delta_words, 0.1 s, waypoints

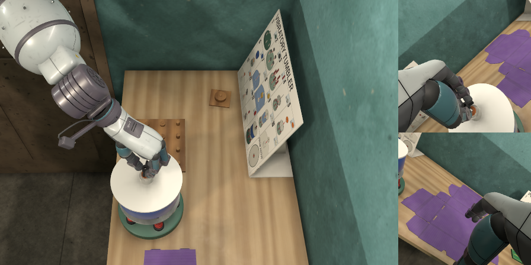R -202 891 94, 0 100 -1, 100 0 8, 119, tips 21 -14 152, 30 130 154, 6 130 154. L -99 848 465, 1 100 1, -98 1 22, 6, tips 21 -44 153, 34 -71 155, 9 -70 154. Base. Camera 1098, 3 83 55, 100 -3 0

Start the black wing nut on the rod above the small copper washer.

R right 0 tipaway 0t500500500i500500500m500500500 L down 14 tipaway 0 close 6t501488497i498508497m500504498 B500500500
